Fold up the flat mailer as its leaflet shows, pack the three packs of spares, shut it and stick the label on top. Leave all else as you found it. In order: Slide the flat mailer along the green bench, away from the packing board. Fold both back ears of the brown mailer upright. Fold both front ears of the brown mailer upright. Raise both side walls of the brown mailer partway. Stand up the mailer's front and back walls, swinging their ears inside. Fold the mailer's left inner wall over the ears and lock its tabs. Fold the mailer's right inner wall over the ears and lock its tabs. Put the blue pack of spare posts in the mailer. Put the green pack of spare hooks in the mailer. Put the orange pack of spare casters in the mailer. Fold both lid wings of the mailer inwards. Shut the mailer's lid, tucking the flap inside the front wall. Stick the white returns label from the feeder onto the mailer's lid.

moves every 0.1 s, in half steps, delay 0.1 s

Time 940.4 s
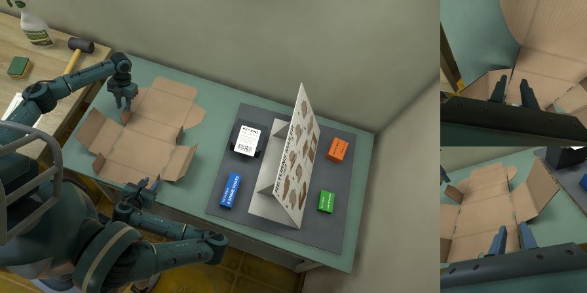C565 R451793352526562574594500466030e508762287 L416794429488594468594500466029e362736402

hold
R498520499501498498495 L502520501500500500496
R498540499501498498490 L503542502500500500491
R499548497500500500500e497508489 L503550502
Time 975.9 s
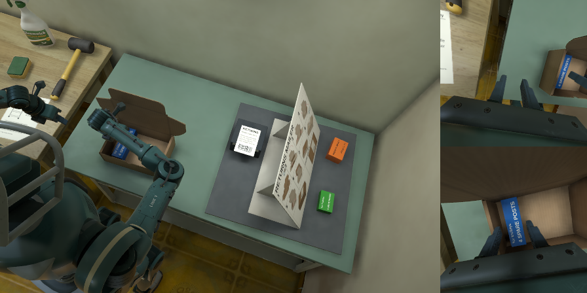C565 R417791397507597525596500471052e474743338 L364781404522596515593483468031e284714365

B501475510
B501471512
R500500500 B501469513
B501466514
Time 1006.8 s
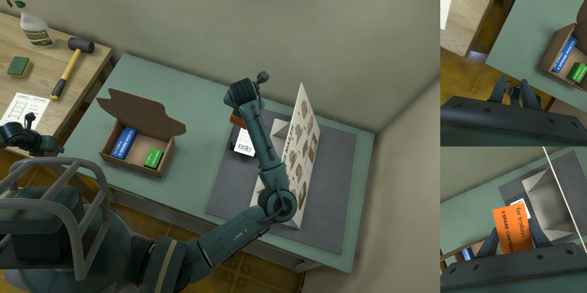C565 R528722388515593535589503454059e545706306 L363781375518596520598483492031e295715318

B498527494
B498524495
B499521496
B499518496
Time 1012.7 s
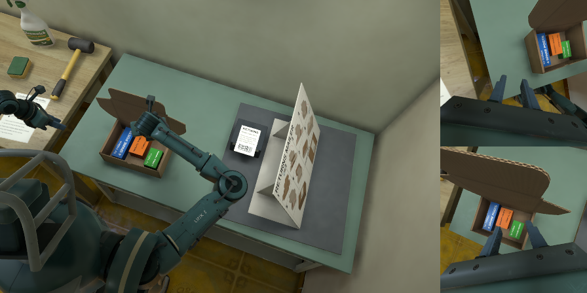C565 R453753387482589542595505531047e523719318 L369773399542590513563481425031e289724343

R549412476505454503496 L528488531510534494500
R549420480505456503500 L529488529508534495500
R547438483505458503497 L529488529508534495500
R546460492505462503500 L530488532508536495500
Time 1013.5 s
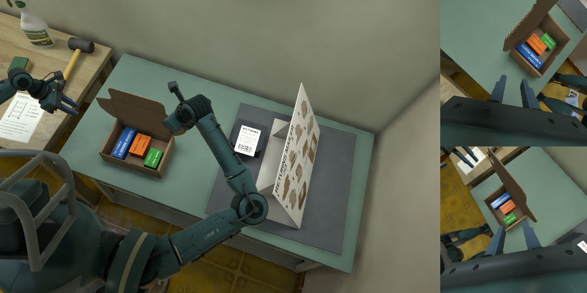C565 R473732383455584530560504580037e531718306 L382768413553585499515489402031e303728358

R532570533504472500496 L529490529508534495500
R529586538504474500500 L529488529510534494500
R529592542503476502497 L527488530510534494500
R529596542503474502500e478534526 L527490530508534495500
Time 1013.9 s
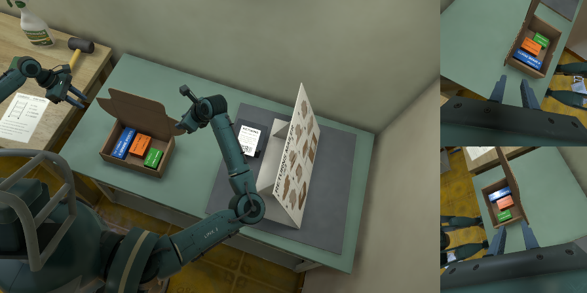C565 R479745389449583524544502590033e530724308 L387766418555583490492494401031e311729364

R526590539504476500500e477526528 L525490529508532495500
R516556524503486499500 L518494517506520497500
R505518508 L506496506503506499500
L498498499
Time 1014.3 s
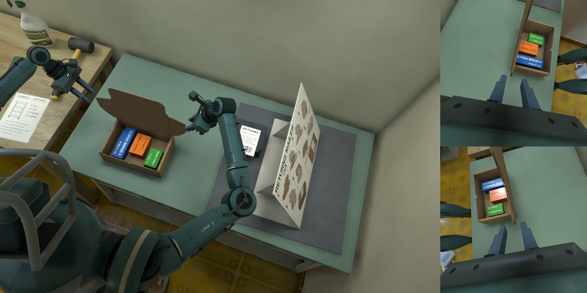C565 R484763397445582517529500596030e525730314 L393764424555582483470500405031e321729370

hold
R502500501
hold
R494510503500500500495 L505510499500500500494
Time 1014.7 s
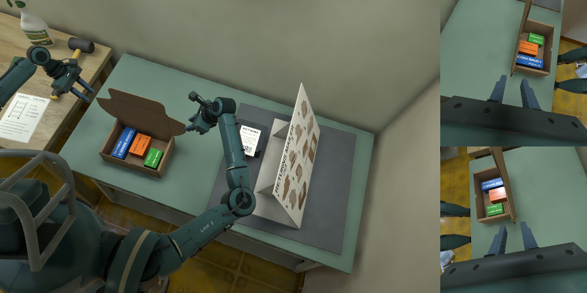C565 R484763397445582517530500595030e525730313 L392764423555582483470500405031e321729370

R481528505 L516530496
R473544507500500500495 L525544494500500500493
R470546508 L527548493
R476536505500500500480 L522536494500500500480
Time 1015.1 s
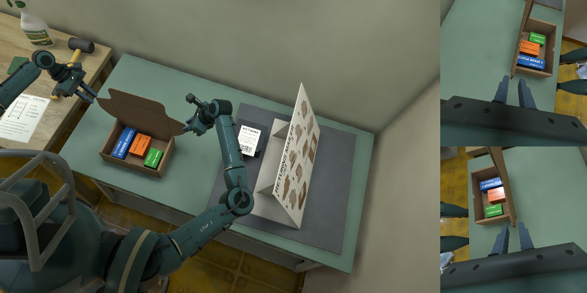C565 R480770398445582517530500595021e523734315 L396771422555582483470500405020e323733370

R489516503
hold
L500500500
R500500496500508500500 L499500497500492500500
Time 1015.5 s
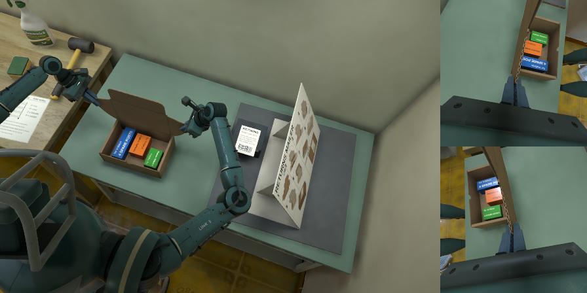C565 R478773399445582517530500595003e522735315 L398774422555582483470500405002e323734370

R497500489500522500500 L497500489500476500500e465496484
R491500481500544500500 L498500480502456501500e441494470
R483502474500564500500 L497500470500438500500e428490460
R478502471498574499500 L501500463500426500500e434490459
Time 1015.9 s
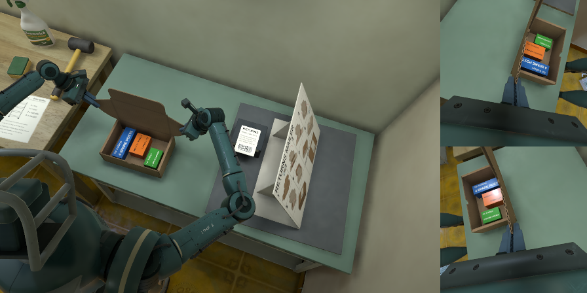C565 R476773396451582530552499586003e529736306 L398774419557582496494500400002e312733364

R475502476498574499500 L507500465500424500500
R474502480497572498500e498522492 L511502469499428502500
R472502484497572498500e477550512 L515502470499430502500e499510495
R469502489498574499500e465550533 L519502472499428502500e521540503
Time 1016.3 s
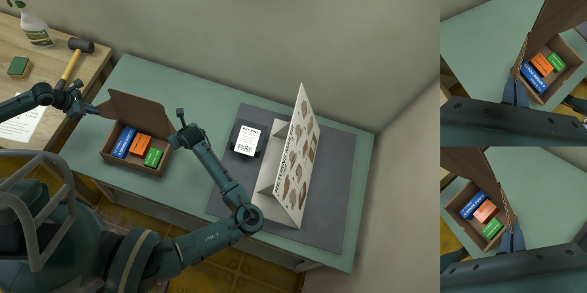C565 R471773391470581550585499552003e531737302 L399774412553582524541500409002e305731360

R467502492498576499500 L524502475500426500500e546562516
R466502499500580500500 L527502478502420501500e570564527
R466504499505578499500 L527506481504422498500e581550531
R472508497511566497500 L522508483510434494500
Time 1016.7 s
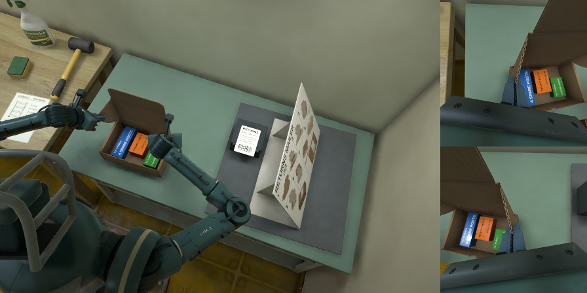C565 R463773389506581559599500490003e517747315 L405774405529581551587500451002e318745364

R477512491519548495500 L511514481518450492500
R487518483527528493500 L500520479528472491500
R492526474537512489500 L491526476538488490500
R496532472543504486500 L486534476544494489500
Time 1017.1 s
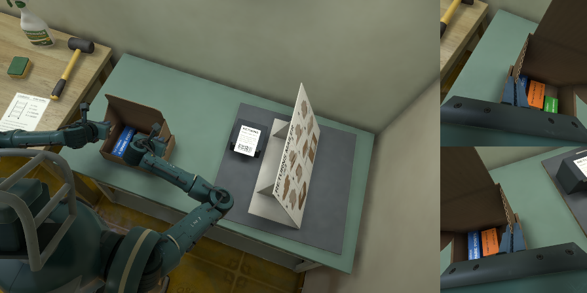C565 R458776386526569568592503462003e511754317 L408777400518569570598497478002e323753362

R497538473547502483500 L485538477547496488500
R499540474545502482500 L486538480548498489500e478534462
R502536478540500484500 L487536483542500492500
R505532484530496485500 L487530490534502497500
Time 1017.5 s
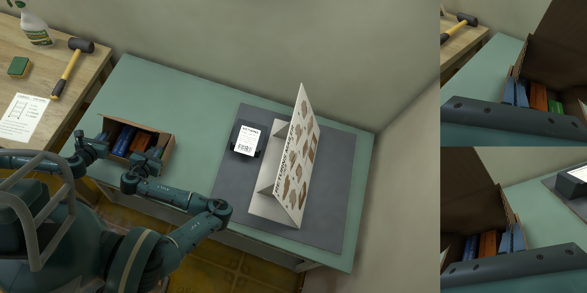C565 R456782381531542585593505464003e511760311 L406784395523543587597494477002e318759356

R506524490519496488500 L489522496523504500500
R506514494509500493500
L496504502503498502500
hold
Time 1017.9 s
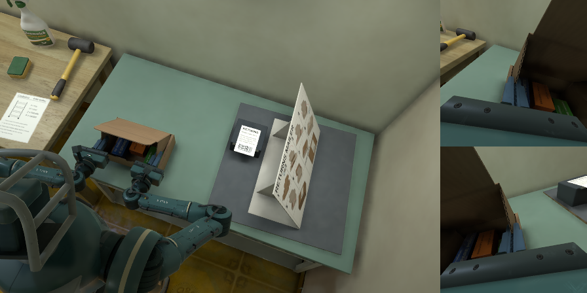C565 R456787379530526592595504468003e512763308 L405788393527526593596496473002e316762351

hold
R504504500498502499513 L495502504
hold
hold
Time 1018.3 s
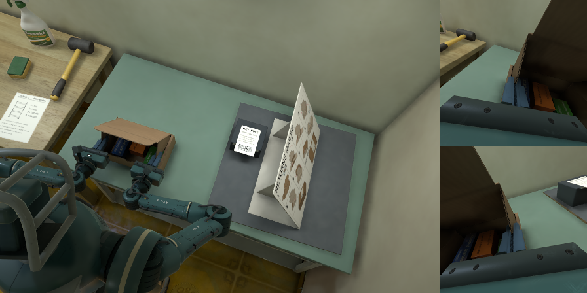C565 R456787379530526592595504468005e512763307 L405788393527526593596496473002e316762351

hold
R495496488
R484486456498500499500
R485474438487496495507
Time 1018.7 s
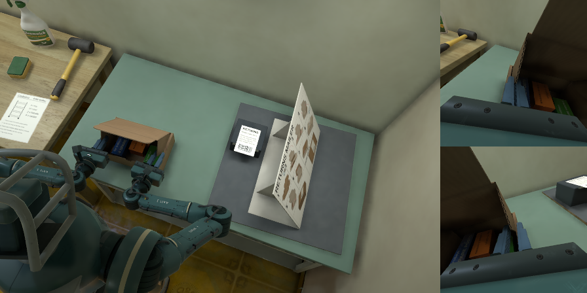C565 R456786377531526591594503467016e511764307 L405788394526526593596497474002e316762351

R509468457465486484500
R533464483446476473511
R541460497438468468500e561410510
R536458505435460469507
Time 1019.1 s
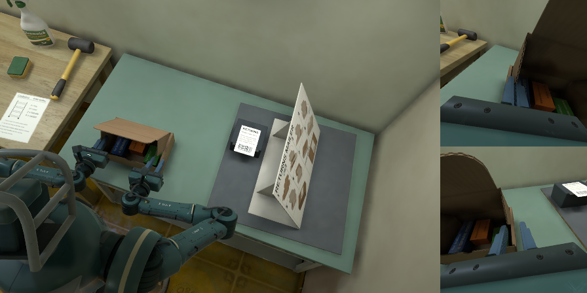C565 R459779369525548584597482482030e521753307 L404788394526526593596497474002e316762351

R520456517440452472500
R508456526445444475507
R501456531447438476500
R498454531448436479507
